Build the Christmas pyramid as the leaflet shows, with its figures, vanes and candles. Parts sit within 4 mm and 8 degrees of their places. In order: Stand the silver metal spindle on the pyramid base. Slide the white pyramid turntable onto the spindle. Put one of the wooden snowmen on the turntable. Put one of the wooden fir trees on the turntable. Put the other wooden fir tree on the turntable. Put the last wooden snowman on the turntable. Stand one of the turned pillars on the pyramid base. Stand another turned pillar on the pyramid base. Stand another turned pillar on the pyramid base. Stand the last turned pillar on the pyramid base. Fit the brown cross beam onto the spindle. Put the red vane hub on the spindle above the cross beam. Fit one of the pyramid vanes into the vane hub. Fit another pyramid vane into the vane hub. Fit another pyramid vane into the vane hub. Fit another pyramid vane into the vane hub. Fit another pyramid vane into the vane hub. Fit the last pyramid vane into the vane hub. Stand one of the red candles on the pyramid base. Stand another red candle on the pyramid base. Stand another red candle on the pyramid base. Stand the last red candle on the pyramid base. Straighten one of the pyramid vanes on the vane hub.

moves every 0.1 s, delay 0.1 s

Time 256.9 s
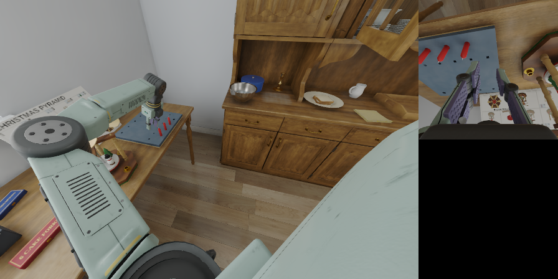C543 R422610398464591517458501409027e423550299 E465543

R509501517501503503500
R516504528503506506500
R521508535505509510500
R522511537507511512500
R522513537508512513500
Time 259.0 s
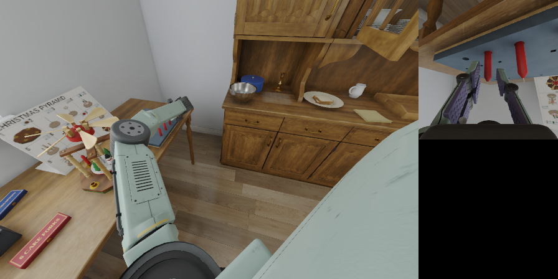C543 R434629439447567552430500429027e444568322 E465543

R494507506
R496505504
hold
hold
hold
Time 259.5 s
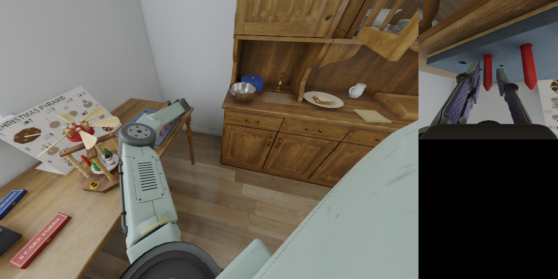C543 R432632442447567552430500429027e446572324 E465543

R500500500501500500482
R500500500
hold
hold
hold
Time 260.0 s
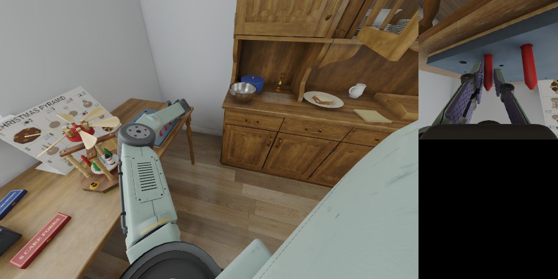C543 R432632442447567553430501429014e445572323 E465543

R500500500500500500495
R500500500500500500495
hold
R500497500
R500491500
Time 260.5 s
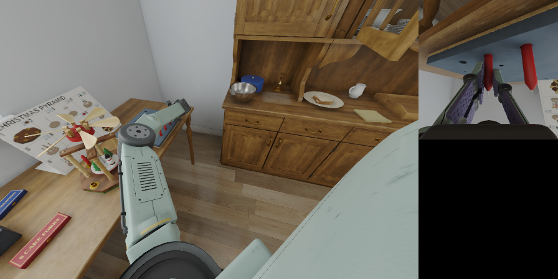C543 R432632442447567553430501429012e445572323 E465543

R500484500
R500480500
R500473497
R499464491
R499458481
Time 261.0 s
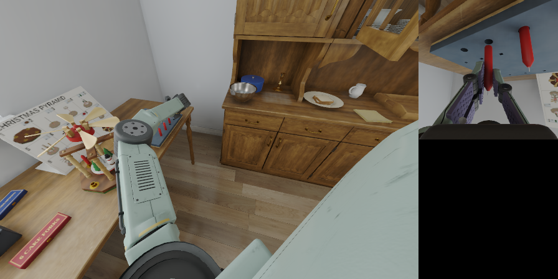C543 R432623441447567553430501429012e444567322 E465543

R499459470
R498465461499500500500
R496471455
R495478451e465487462
R493482449499501500500e461501460
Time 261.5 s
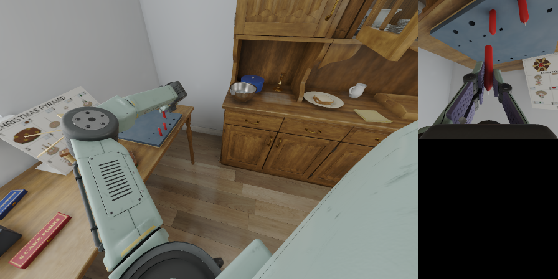C543 R431603424448566553429501429012e432550308 E465543

R491486449e462507458
R490488447499501500500e468501456
R490490447499501500500e473497454
R489492447500501499500e473506453
R488495447500502499500e475510451
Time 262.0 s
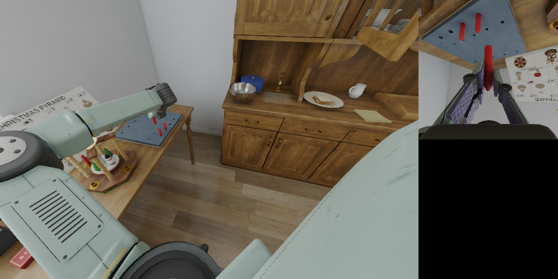C543 R427595396449566554427500431012e414549285 E465543

R485497446
R485498447499502500500
R484499447499502500500
R483501447500502500500
R481503449500502500500
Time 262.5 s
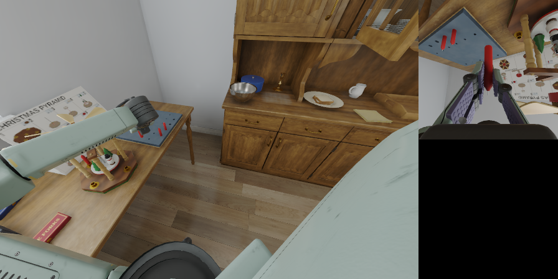C543 R420593368451566556425500434012e403552255 E465543

R480505450500502499500
R478507450499502499500
R476509450
R474511452500502500500e515517434
R472514456e519519437
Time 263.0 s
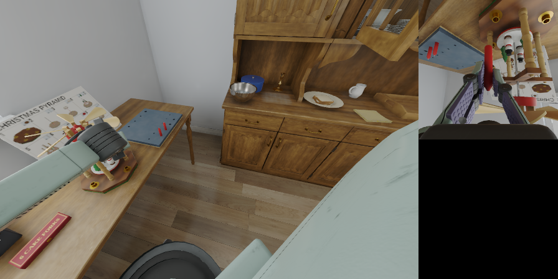C543 R409596340453567558422500437012e404558221 E465543

R468517459500502500500e522522443
R464522465e521524453
R461526472e518523465
R460530485e509523482
R458532500500500500500e499521498
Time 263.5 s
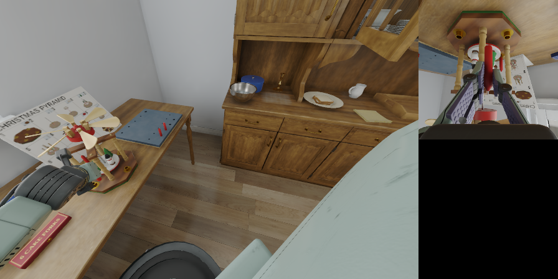C543 R392606320455567559421500439012e415570194 E465543

R462530512
R469526519
R478518520
R486510516
R493504510
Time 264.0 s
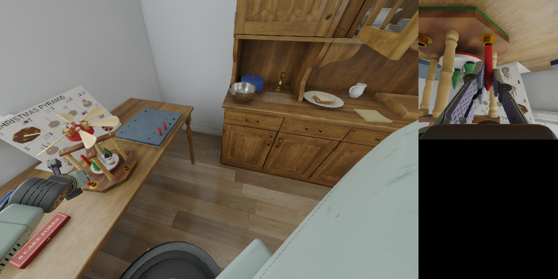C543 R373620325455567559420501440012e411579199 E465543

hold
hold
hold
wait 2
R500500501
hold
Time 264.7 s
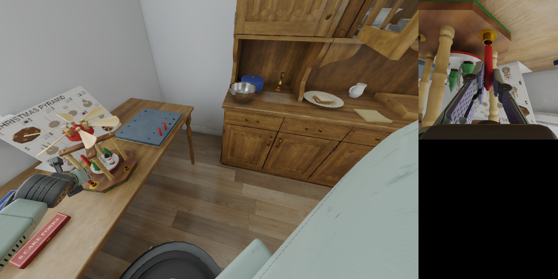C543 R372621328455567559421500439012e409580201 E465543

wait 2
R500501500
R500503501499500500500
R499505501
R500506501
R500505500
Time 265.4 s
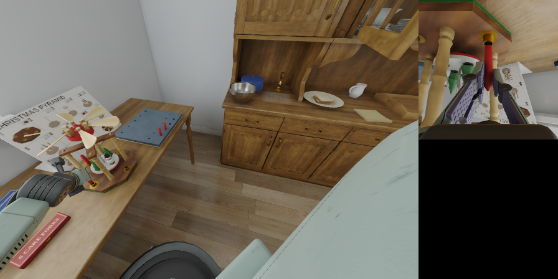C543 R371622328455567559421500439012e409580202 E465543

R500505500
R500505500
R500506500
R500506500
R500506500
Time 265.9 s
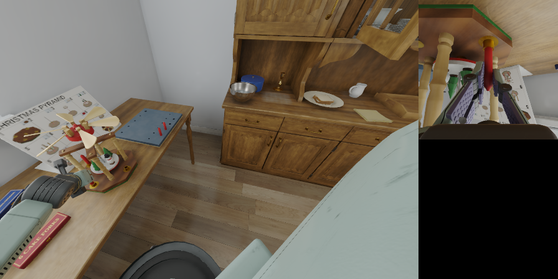C543 R372625328455567559421500439012e409582202 E465543

R500505500
hold
hold
R500501500499500500511
hold
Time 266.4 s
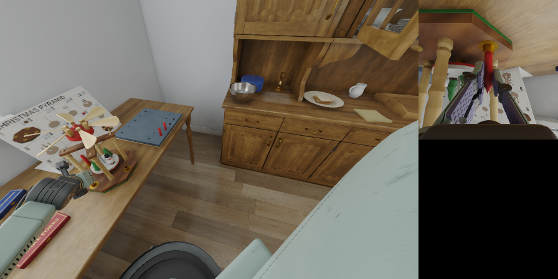C543 R371627328455567559421500439012e409583202 E465543

hold
hold
R500499500
R502495497
R505491492
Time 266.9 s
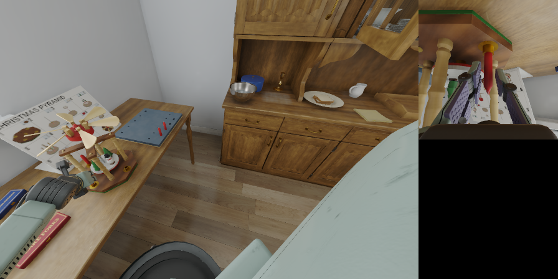C543 R372627328455568558421499439023e409583203 E465543

R509487488500501500500e507488486
R513484485
R522479483497506498500
R533477482494512495500
R543478487491518494500
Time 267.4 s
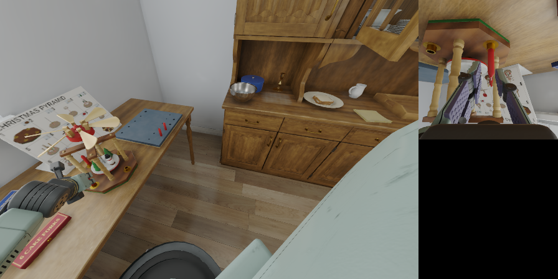C543 R380619320460570559417499444024e413577195 E465543

R548482493488521494503
R550487501486523494500
R550491508485525495500
R546495514484526496500
R544497519483527497500
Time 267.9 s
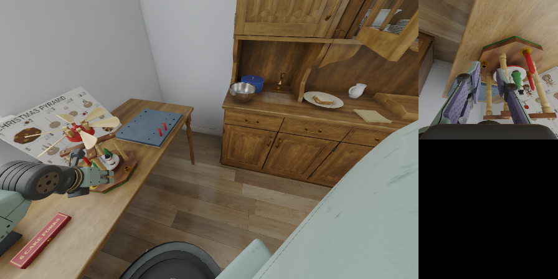C543 R405611320489586551402499481027e415561196 E465543

R540499524483527499500
R535501527483527501500
R531503529483527502500
R527504532484527504500
R523504533486527506500
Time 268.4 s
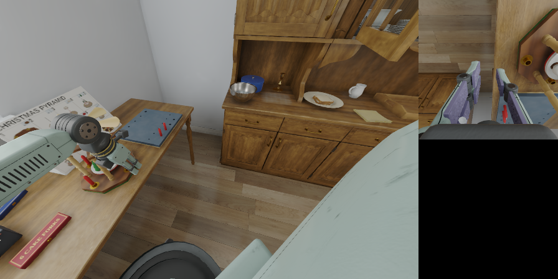C543 R424612333507597521405500530027e404552228 E465543

R521505535487528507500
R518505537487528509500
R515505537489527510500
R512505538490528511500
R510506539491528512500
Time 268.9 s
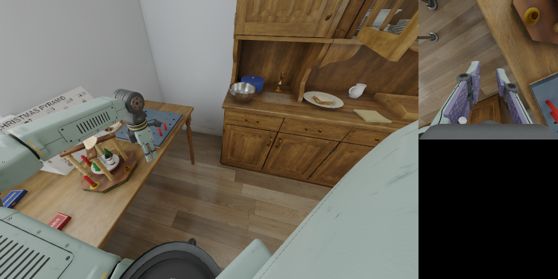C543 R434614353496600496432501574027e407548266 E465543

R509506540492527514500
R508506540494527515500
R506505542496527516500
R504505542497526516500
R503505544498527516500
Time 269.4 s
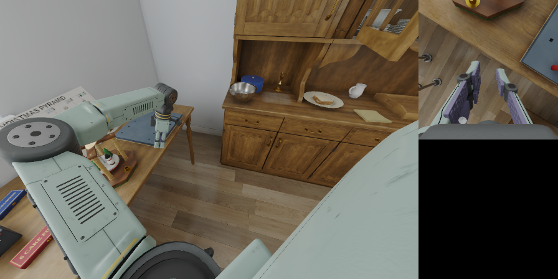C543 R438617375466594491477501597027e421548296 E465543

R502505545500526516500
R501505547502525517500
R500506550503525517500
R499506552505524515500
R498507553506523513500
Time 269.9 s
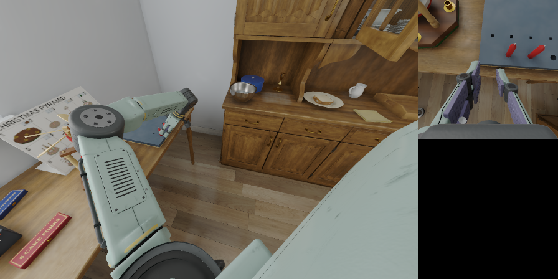C543 R439620400440579512523502597027e436551312 E465543

R496507550505520511500
R495507543505515509500
R494506530504510505500
R494506518503506502500
R495504509502503501500
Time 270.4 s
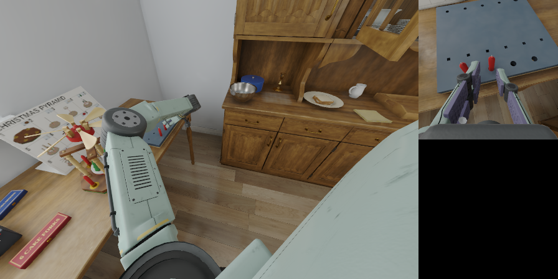C543 R437623421435568534548502588027e444557320 E465543

hold
hold
hold
R495505502501500499500
R490510505
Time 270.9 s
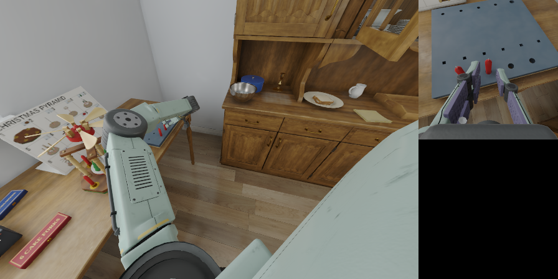C543 R436624423435567537550501587027e444558320 E465543

R487513507
R486514508501500500500
R488514507
R489512506
R493508505
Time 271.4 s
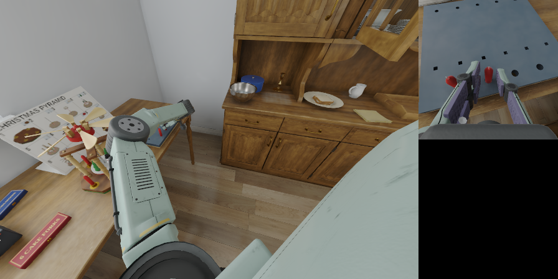C543 R430631427436567537549499587027e443563321 E465543

R496504503
R498501501
hold
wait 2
R500500500500500500482
hold
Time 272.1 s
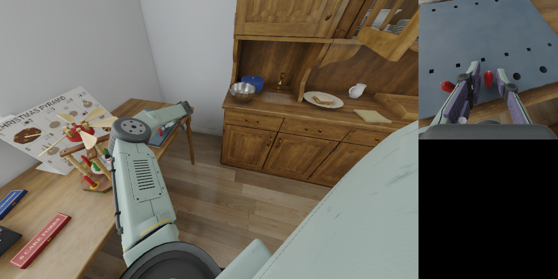C543 R428633428435567537550499587027e444566322 E465543

hold
hold
hold
hold
hold
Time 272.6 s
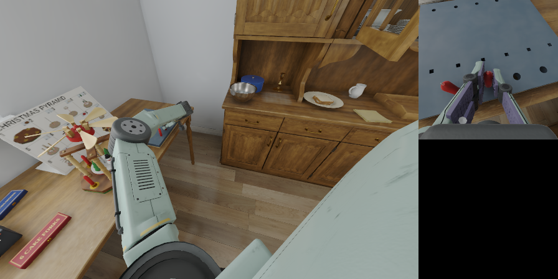C543 R428633428435567537550499587012e444566322 E465543

R500500500500500500496
R500497500
R500491500
R500484500
R500480500
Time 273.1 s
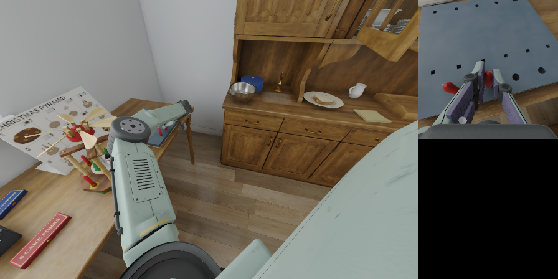C543 R428630428436567537550499587012e443565321 E465543

R496478497500498500500
R490476491500495500500
R481476484499491499500
R472481476499487498500
R467486471499484498500
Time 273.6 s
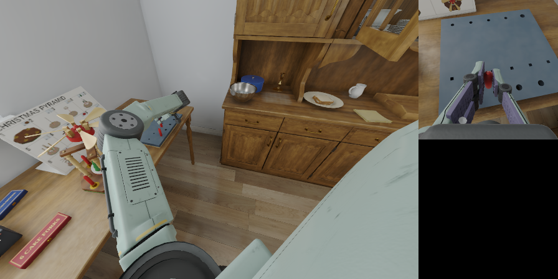C543 R422618423433567531541499591012e442558319 E465543

R468492470499483498500
R470494471499482498500
R471497471499481498500
R473500471499481499500
R473503470499481500500
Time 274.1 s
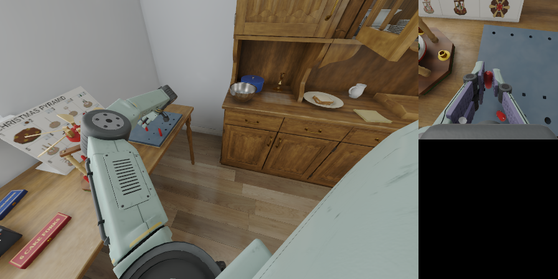C543 R405614407429570507510499600012e436555314 E465543

R474504470499482501500
R472505469499482503500
R471506469499482503500
R469509467499482503500
R470510468499485502500
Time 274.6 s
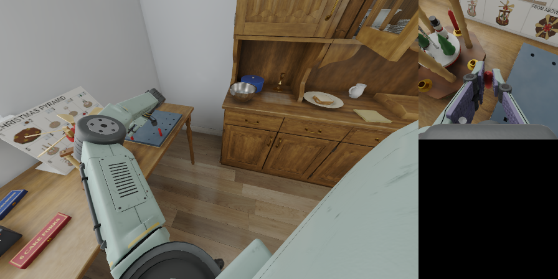C543 R390617390429568482476500597012e433558312 E465543

R472510472500489501500
R477508478500492500500
R484506487
R491504494
hold
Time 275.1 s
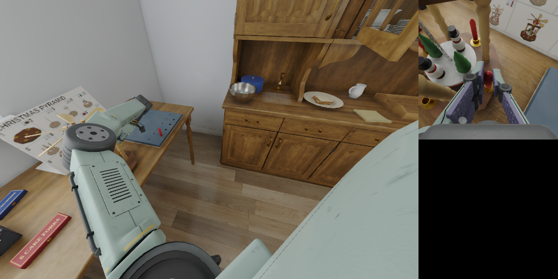C543 R378621378432567471461500592012e427560308 E465543

hold
hold
R500501500
R499504500499500500500
R499506500
R500506500
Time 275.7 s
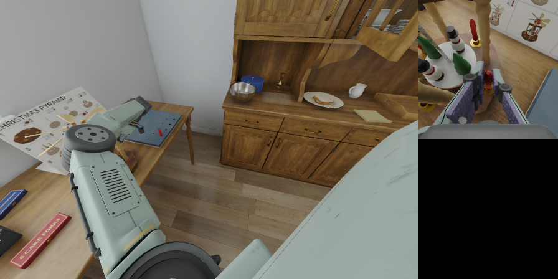C543 R378623378432567471462501592012e427561308 E465543

R500505500
R500505500
R500505500
R500506500500500500500
R500505500
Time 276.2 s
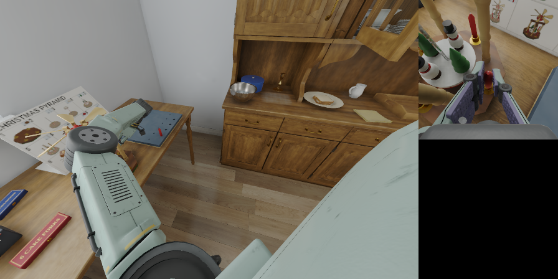C543 R378626378432567471461501592012e427563308 E465543

R500505500
R500505500
hold
hold
R500500500500500500512
